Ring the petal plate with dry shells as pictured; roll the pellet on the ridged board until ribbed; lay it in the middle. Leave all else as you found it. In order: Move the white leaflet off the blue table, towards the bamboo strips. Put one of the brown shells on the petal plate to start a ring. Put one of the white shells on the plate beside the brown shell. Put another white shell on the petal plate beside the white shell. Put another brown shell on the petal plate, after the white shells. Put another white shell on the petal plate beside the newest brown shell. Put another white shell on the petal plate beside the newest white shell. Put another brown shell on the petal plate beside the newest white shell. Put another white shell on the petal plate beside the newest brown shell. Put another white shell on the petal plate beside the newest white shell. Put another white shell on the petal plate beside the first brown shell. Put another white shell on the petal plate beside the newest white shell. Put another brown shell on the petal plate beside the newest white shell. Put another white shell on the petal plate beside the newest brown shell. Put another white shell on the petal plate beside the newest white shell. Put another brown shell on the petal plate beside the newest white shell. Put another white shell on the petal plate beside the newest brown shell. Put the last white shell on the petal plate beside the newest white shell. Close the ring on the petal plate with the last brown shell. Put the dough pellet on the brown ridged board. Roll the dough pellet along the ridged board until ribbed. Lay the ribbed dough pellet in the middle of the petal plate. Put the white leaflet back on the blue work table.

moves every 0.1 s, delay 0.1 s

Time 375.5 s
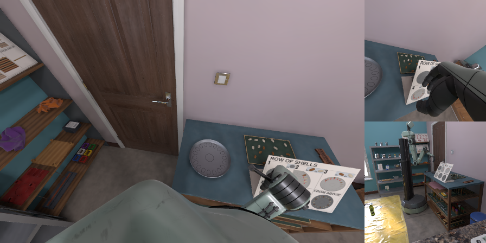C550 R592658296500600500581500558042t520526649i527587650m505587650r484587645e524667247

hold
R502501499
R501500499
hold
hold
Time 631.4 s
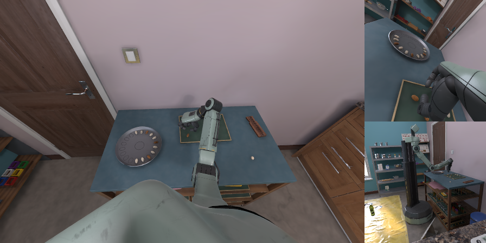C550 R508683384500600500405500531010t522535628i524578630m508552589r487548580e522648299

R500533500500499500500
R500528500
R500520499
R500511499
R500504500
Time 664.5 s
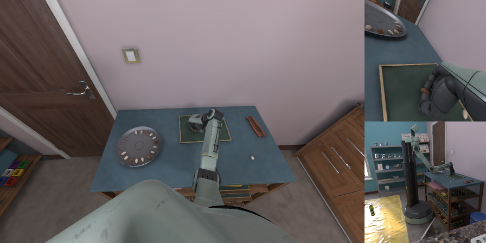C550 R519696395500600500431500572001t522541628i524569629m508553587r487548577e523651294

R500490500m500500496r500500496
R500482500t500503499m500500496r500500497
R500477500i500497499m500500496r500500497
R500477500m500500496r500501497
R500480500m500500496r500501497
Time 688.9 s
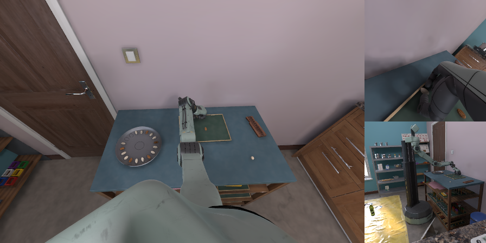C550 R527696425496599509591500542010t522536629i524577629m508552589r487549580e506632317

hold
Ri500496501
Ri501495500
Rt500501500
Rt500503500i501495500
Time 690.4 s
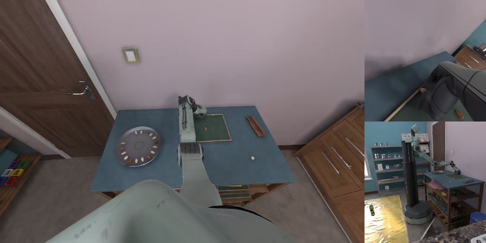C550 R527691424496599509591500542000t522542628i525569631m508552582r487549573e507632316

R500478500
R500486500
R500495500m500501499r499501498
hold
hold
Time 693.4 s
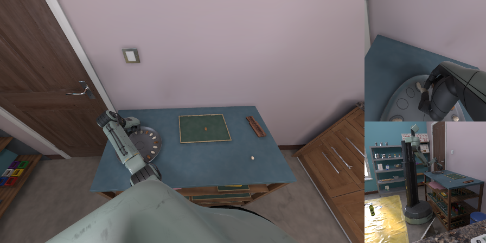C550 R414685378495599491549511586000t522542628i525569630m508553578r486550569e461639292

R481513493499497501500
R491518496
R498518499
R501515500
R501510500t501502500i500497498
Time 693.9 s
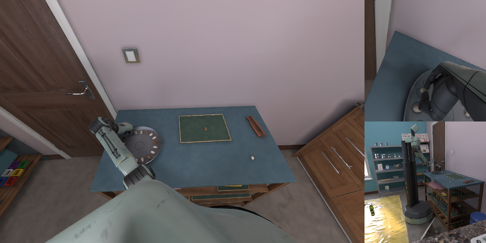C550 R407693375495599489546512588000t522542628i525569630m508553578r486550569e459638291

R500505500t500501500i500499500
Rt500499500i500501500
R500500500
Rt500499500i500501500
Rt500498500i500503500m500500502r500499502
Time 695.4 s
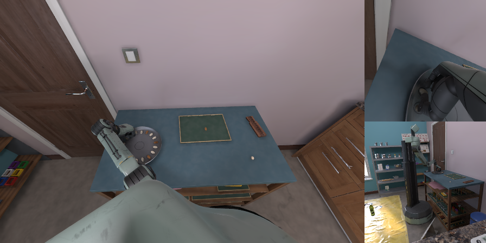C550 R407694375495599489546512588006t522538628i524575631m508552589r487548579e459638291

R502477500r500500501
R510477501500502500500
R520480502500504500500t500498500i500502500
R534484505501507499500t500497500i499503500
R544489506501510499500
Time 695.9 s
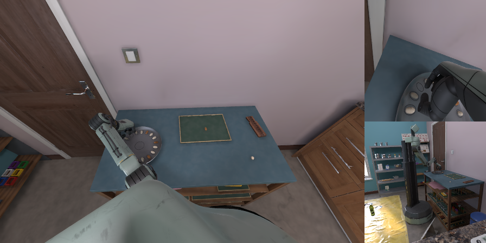C550 R415682377494599491551511585008t522537628i524576631m508552589r487548580e463640291

R550494507500511499500
R552499507500511499500
R552500508501512499500
R552500507501512498500
R552500507501512498500
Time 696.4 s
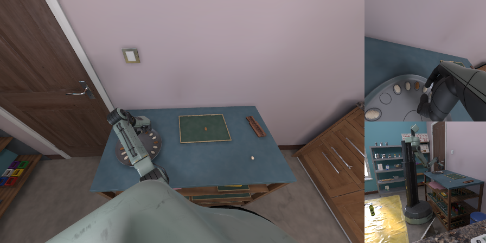C550 R441680380493600494567509573010t522536628i523578631m508552589r487548580e475647291

R553500508501512498500
R553501508500511498500
R552500507500511498500
R551500507501512498500
R551500507501512498500
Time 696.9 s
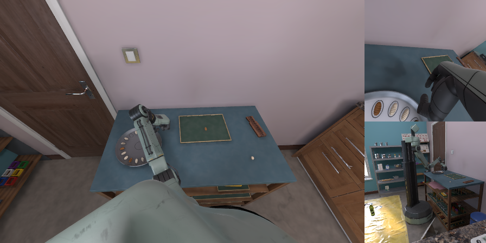C550 R470680385494600496582507557010t522536628i523578631m508552589r487548580e485650293

R552500507501512498500
R552500507501512498500
R552500508500511498500
R551499508500511498500
R551499507501512498500
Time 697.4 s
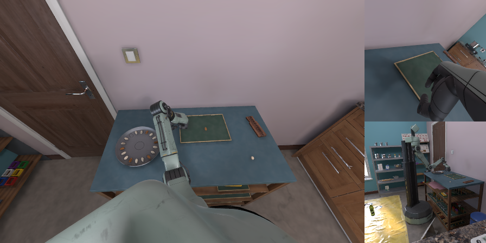C550 R499680389496600498593504537010t522536628i523578631m508552589r487548580e496649297

R551500507501512498500
R552500507501511498500
R551499507500511498500
R548499507500511498500
R543500507501510498500
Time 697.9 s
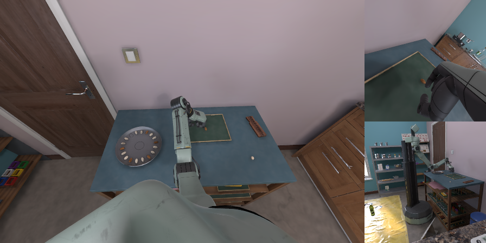C550 R528680393499600499599502516010t522536628i523578631m508552589r487548580e506645303

R532500505501507499500
R521500503500505499500
R510499501
hold
hold
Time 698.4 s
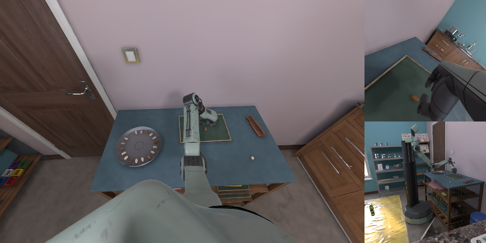C550 R541680395500600500600500505010t522536628i523578631m508552590r487548580e510643306

hold
R500515500
R499530500
R499534499
R499529499501500500500
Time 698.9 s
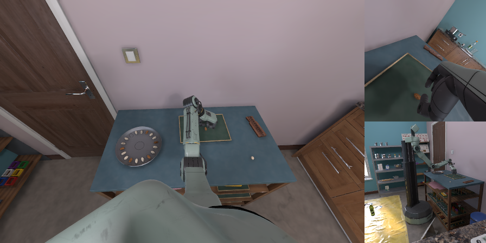C550 R540688395500600499600500505010t522536628i523578631m508552590r487548580e510644304

R500520499
R500510499
R500504500
hold
hold
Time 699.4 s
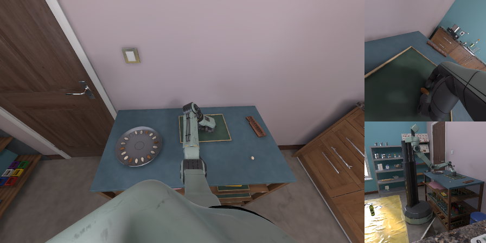C550 R540696395500600500600500505010t522536628i523577630m508552590r487548580e510645304

Rt500501500i500499500
Rt500505500i501495500
hold
hold
Ri500496501
Ri500496501
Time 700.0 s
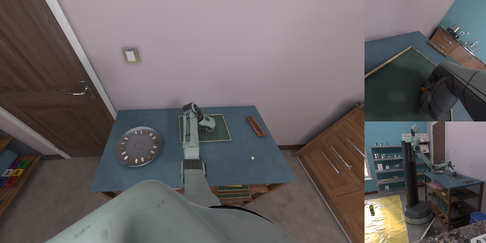C550 R540696395500600500600500506002t522540628i524572630m508552589r487548580e510645303

Rt500501500i500496501
Rt500499500i500500501
Rt500501499i500499499m500500499r500500499
Rt500503498i500498498m500500496r500500496
R500500500
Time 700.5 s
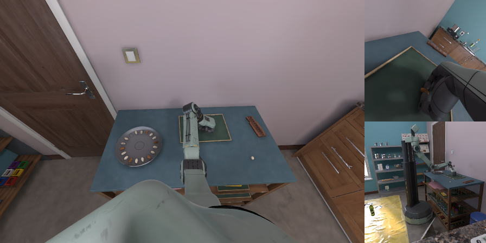C550 R540696395500600500600500506001t522541628i524569630m508553587r487548578e510645303

R500496500t500503499i500497499m500500496r500500496
R500490500m500500496r500500496
R500482500m500500496
R500477500t501503499m500500496r500500497
R500477500m500500496r500501497
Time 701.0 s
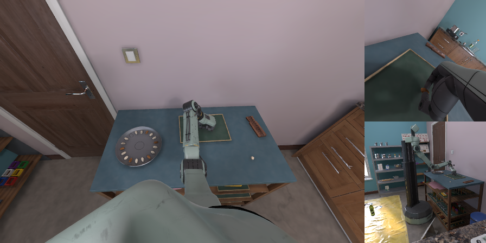C550 R540689395500600500600500506000t522541628i524569630m508553582r487548573e510645304

R500481500i500498500m500501497
R500489500t500501500m500500499r499502499
R500496500m500500502r500501501
hold
Rt500502500r500500502
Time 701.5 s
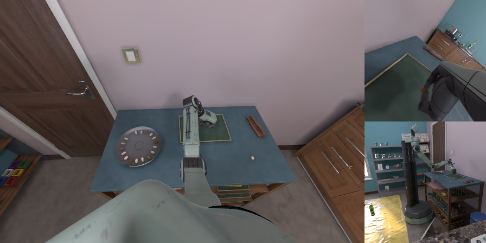C550 R540684395500600500600500506001t522541628i524569631m508553581r487550572e510644305

R499500500
R490499499500498500500
R479498498500497500500
R465498496500495500500
R454499495500493500500
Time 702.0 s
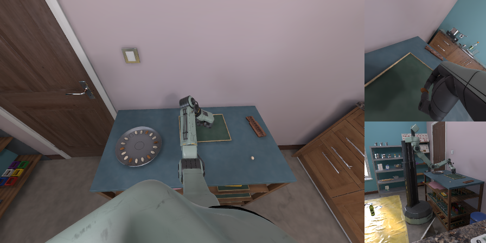C550 R531683394500600500599500510000t522541629i524569631m508553581r486550573e506645303

R448500494500492499500t501503499i501497498m500500501
R447500495500492500500
R447500495499491500500m499500500r500500499
R446500495499491500500i500496499m500500499
R445500495500492501500t500502499i500497499
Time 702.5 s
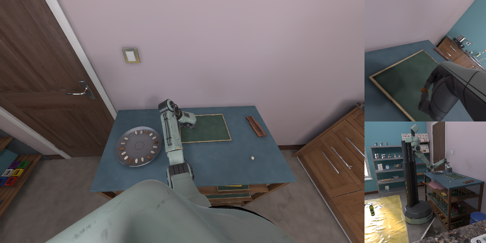C550 R502683391501600500596499526000t523541629i525569631m508553581r486550572e494648298

R445500495500492501500
R446500494500491500500m500500501r500500501
R447500494500491500500
R446500495500492501500
R446500495500492501500
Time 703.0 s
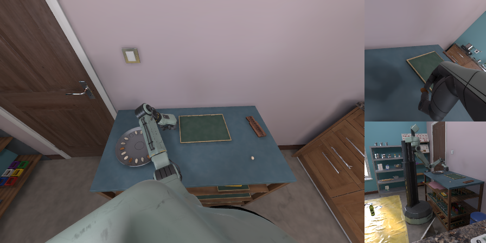C550 R468683388501600501590498543000t522541629i524569631m508553582r486550573e481646296

R446500495500491500500
R446500495500491500500t500503499r500500499
R446499495500492501500i501497498m500500499
R446499494500492501500t500504499i501496498m500500498r500500498
R446500495500491501500
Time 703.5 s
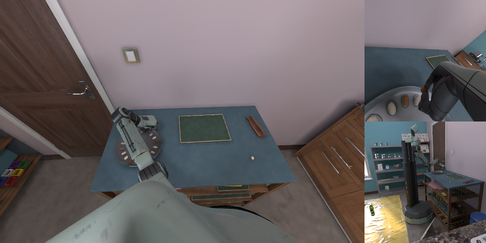C550 R438683385502600501582498557000t522542629i525568631m508553580r486550571e467640296

R447501495500491500500m500501498r500500498
R450504495500492500500m500501498r500501498
R455507495500493501500
R466511496501495501500
R478513498501497501500
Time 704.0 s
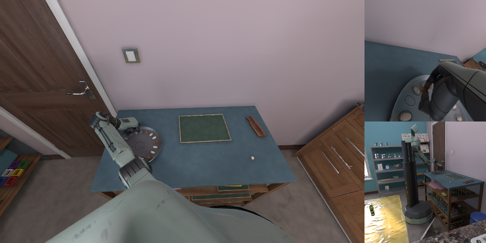C550 R415686382503600501575497567000t522542629i525569631m508554578r486551569e454630296

R490515500500498501500
R497515500
R500513500t501503499
R501509500i501497498
R501504500t500501500i500499500
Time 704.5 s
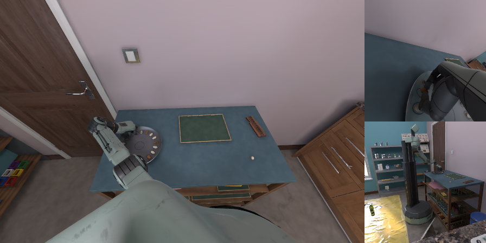C550 R412694382502600501573498568000t522542629i525569631m508554578r486551569e452627297

Rt499500500i500501500
R500500500t500499500
Rt500499500i500501500
Rt500498500i500501500
Rt500496500i499503500
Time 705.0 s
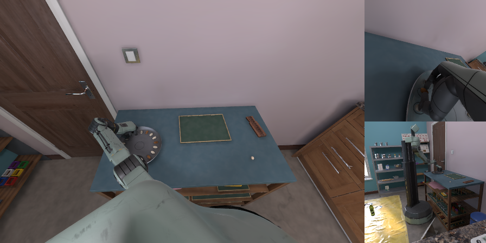C550 R413694382502600501573498568002t522540629i525570631m508554578r486551569e452628297

Ri499504500m500500501r500500501
Rt500498499i499504499m500499506r500498505
Rt500500499m500499508r500498507
Rt500501500m500499508r500498508
Rm500500505
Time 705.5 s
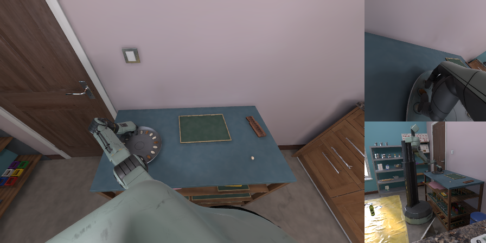C550 R413694382502600501573498568007t522538629i524575631m508552587r486549577e452628297

Rr500500503
Rm500500502
Rr500500501
R500499500
R500495500
R500490500
R500485499
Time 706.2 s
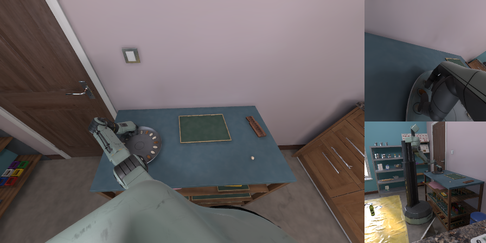C550 R413693382502600501573498568006t522538629i524575631m508552589r486549579e452628297

R502481499
R510480498
R520483496t501498500i500502500
R530488493t500494500i499505500
R537491492
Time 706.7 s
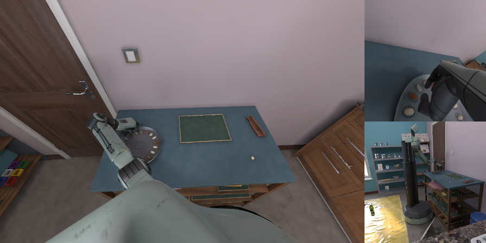C550 R418683381501600501573498568007t522537629i524576631m508552589r486549579e458636293

R544494491
R549498489
R553501488
R554501488
R554501488
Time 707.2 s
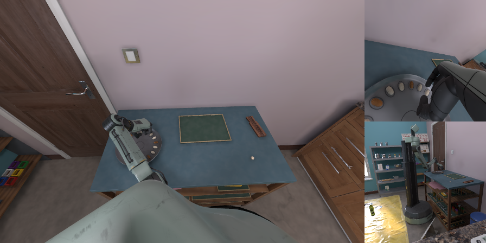C550 R444681375501600502573498568014t522532629i523580631m508552589r486549579e475651284

R554501488499501500500
R554501488
R554501489
R553500489
R553500488
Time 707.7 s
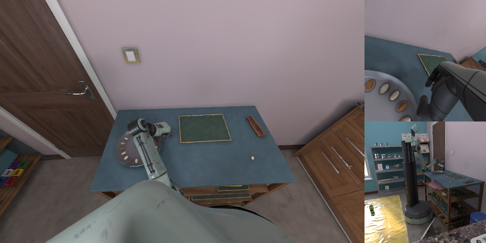C550 R474681369500600501574499568014t522532629i523580631m508552589r486549579e492660274

R553501488
R553500488
R553500488
R552500488
R552500489
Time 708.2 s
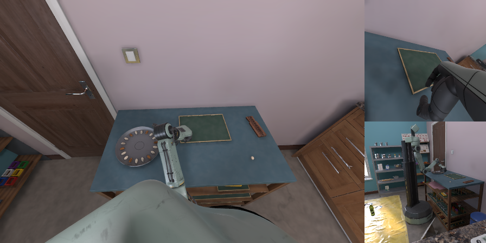C550 R504681362500600501574499568014t522532629i523580631m508552589r486549579e504665264

R553500489
R553500488500501499500
R553500488
R552500488
R552500488
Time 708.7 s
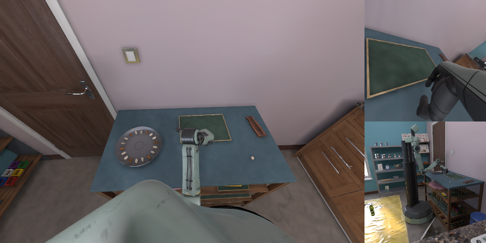C550 R536681356500600501574500567014t522532629i523580631m508552589r486549579e511667257

R553500488
R553500488500501500500
R553500489
R553500489
R553500488
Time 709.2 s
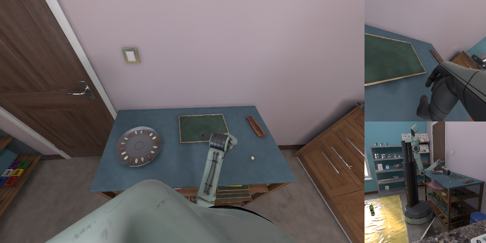C550 R563681350499600501574500567014t522532629i523580631m508552589r486549579e517667257

R552499488
R552499489
R552500489
R551500489
R548501489
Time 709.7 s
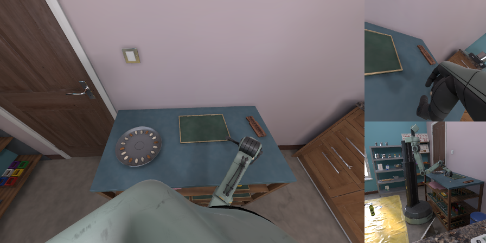C550 R592681343499600500574500567014t522532629i523580631m508552589r486549579e528664261

R539501491
R527501494499501499500
R515501497
R506500499
hold
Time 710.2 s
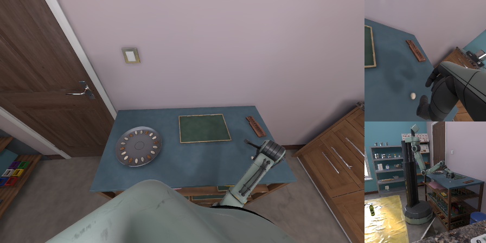C550 R608681340500600500575501566015t522532629i523580631m508552589r486549579e534663263

hold
hold
R497514502t500499500i500502500
R496528504
R495530505
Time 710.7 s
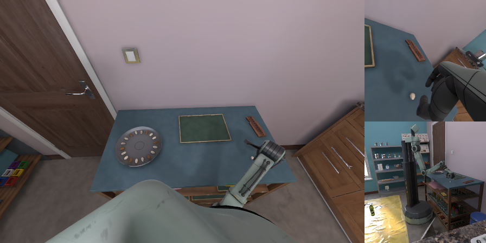C550 R607686340500600499575500566015t522532629i523581631m508552589r486549579e532663261

R496526504501500500500
R498520502
R499513500
R500506500
R500502500
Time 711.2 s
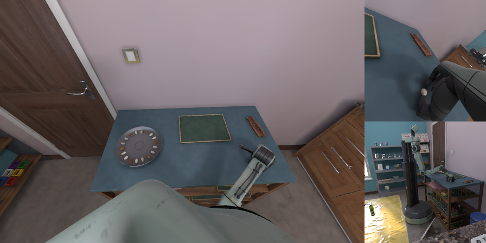C550 R606697342500600500575500566016t522531629i523582631m508552589r486549579e529664259

hold
Rt500502500i500498500
Rt500505500i500495500
hold
Ri500495500
Ri500495500
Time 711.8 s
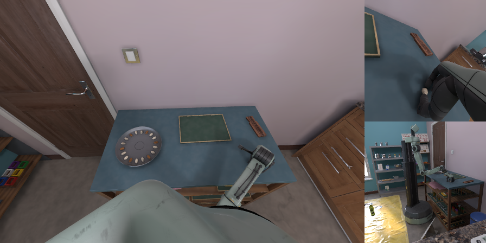C550 R606697342500600500575500566009t522536629i523577631m508552589r486549579e529664259

Rt500501500
Rt500502500i500497500
Rt500503500
Rt500503500i500499500
Rt500500499i500498499m500500499r500500499
Rt500500499i500497499m500500497r500500497
Rm500500496
Rr500500497
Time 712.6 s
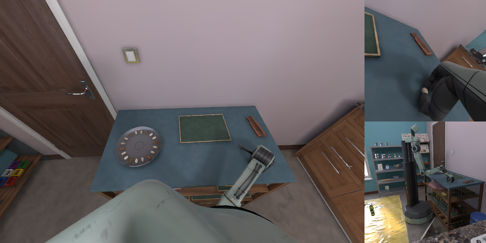C550 R606697342500600500575500566004t522538628i524571630m508552587r486549578e529664259

Ri500498500m500500497r500500498
Rt500501500
R500499500r500501499
R500496500
R500492500m500500501
R500485500r500500501
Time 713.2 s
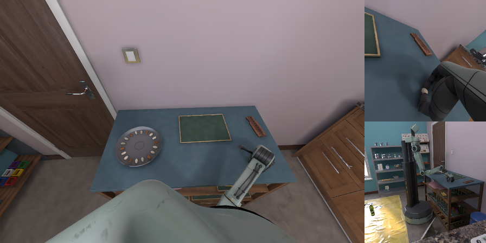C550 R606696342500600500575500566003t522539629i524570630m508552584r486550575e530664259

R500479500m500500502
R500477500r500499502
R500479500m500500502
R500488500
Rr500500501
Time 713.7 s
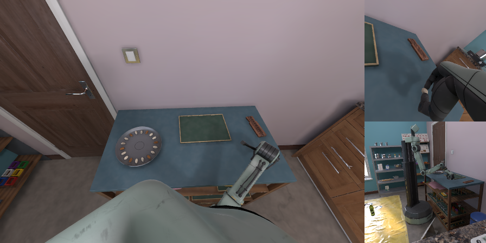C550 R606685342500600500575500566003t522539629i524570630m508552586r486549577e532663262

R500500500
Rm499500501
R500499500r500500501
hold
Re501503501
hold
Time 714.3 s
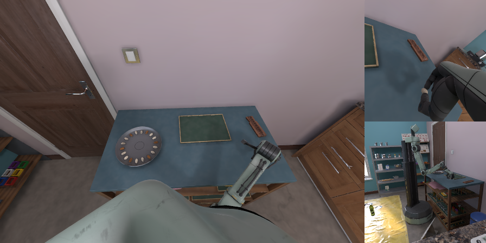C550 R606684342500600500575500566003t522539628i524569630m508552587r486549578e532663262

Re503507503
Re504509504
R500499500e504511505
Re505511505
Re505512506
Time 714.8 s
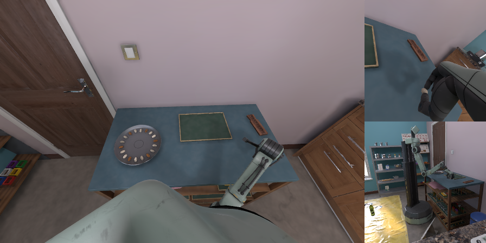C550 R606678342500600500575500566002t522539628i524569630m508552587r486549578e534662264

Re506513506
Re507514507
Re508515508
Re508515508
Re508514509
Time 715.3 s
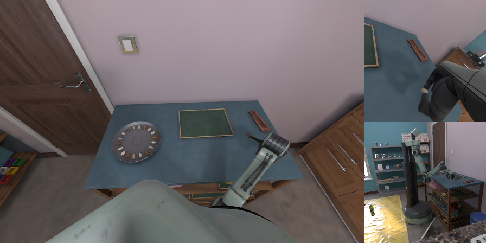C550 R606667342500600500575500566002t522539628i524569630m508552587r486549578e537659267

Re509514509
Re509514509
Re509514509
Re509513509
Re509513510
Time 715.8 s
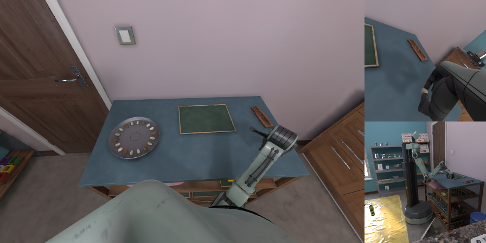C550 R606657342500600500575500566002t522539628i524569630m508552587r486549578e542657272

Re510513510
Re510513510
Re510512510
Re510511510
Re510511510
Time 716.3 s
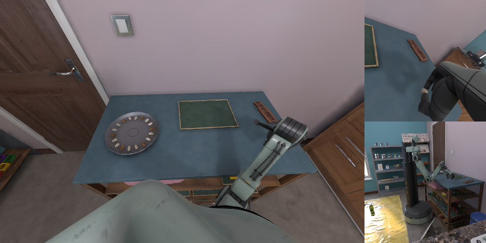C550 R606646342500600500575500566002t522539628i524569630m508552587r486549578e547653277

R500500500e509510509
Re507508507
Re505505506
R500501500e504504504
Re503503503
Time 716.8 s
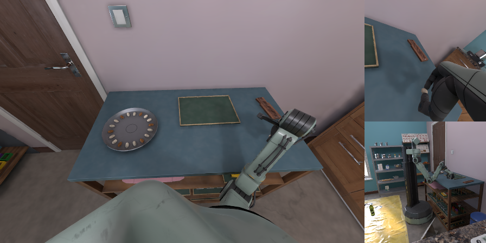C550 R606638342500600500575500566002t522539628i524569630m508552587r486549578e551650281

hold
hold
hold
R503496509505499505500
R507491520511498510500
R511491531512497511500
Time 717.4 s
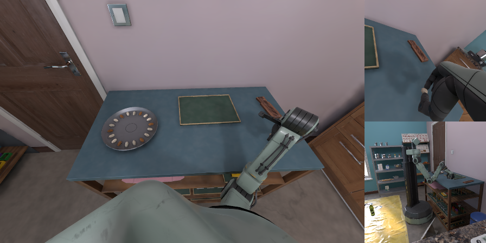C550 R607636346493599508574500567002t522539628i524569630m508552587r486549578e555647282

R514493541510496509500
R515496548508496507500
R515499550506496505500
R516500551505496503500
R516500551504497501500
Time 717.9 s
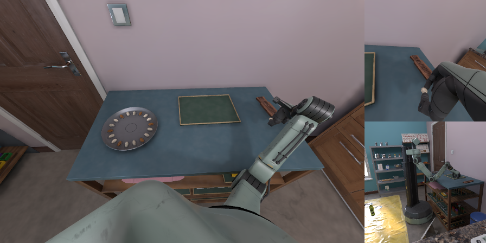C550 R614634370479596517568502573002t522539628i524569630m508552587r486549578e563635291

R515500551502498499500
R515499550500498498500
R513499546499498496500
R512499542498499495500
R511501538497499494500
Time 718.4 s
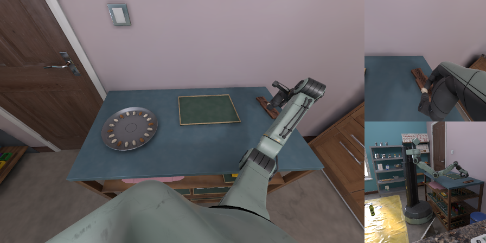C550 R622634396479597515564502576002t522539628i524569630m508552587r486549578e567617306

R510503534497499493500
R509505531497500493500
R508507527495500491500
R506510522492500487500
R503514515493500488500
